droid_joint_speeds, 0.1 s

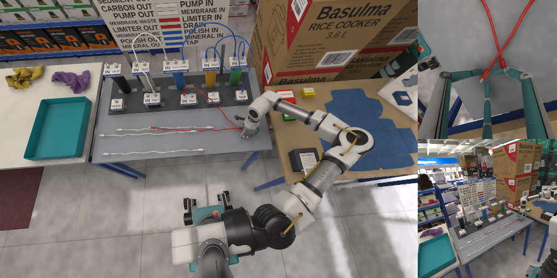R joints 115 61 -122 102 -85 72 -88, 516 -298 774, 0 0 -100, 59 -81 0, 32, tips 0 -22 200, 19 11 200, -20 11 200. Torso joints 243. Base. Camera 153 -18 1740, 35 -5 -93, -16 -99 0

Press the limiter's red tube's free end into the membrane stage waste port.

[0.00, 0.00, 0.00, -0.01, 0.01, 0.01, -0.01, 0.82, 0.000, 0.000, 0.000, 0.000, 0.000, 0.000, 0.000, 0.000, 0.000, -0.004, 0.000, 0.000, 0.00]
